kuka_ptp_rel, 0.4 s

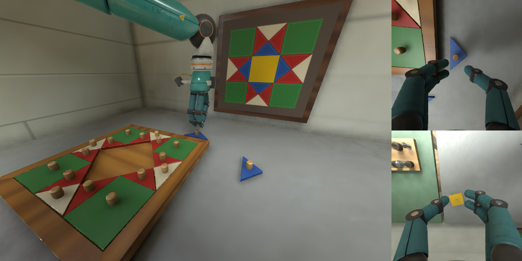R joints 90 114 -51 103 113 -105 -75, 375 -478 303, -1 -1 -100, -5 100 -1, 29, tips 0 -23 146, 12 23 147, -12 22 147. L joints 107 61 -92 89 -83 73 54, 554 205 63, 0 0 -100, 100 6 0, 29, tips 0 23 146, 12 -23 147, -12 -22 147. Torso joints 422. Base. Camera 184 41 208, 82 40 -41, 44 -90 0

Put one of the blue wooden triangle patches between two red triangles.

R: GRIP(29.1)
L: PTP_REL {A1 -0.65, A2 -0.13, A3 -0.12, A4 -0.60, A5 -0.14, A6 -0.35, A7 -0.12}
L: GRIP(26.4)
L: SET_thumb({thumb_x 0.0, thumb_y -2.5, thumb_z 0.0})
L: SET_index({index_x 0.0, index_y 2.1, index_z 0.0})
L: SET_middle({middle_x 0.0, middle_y 3.3, middle_z 0.0})
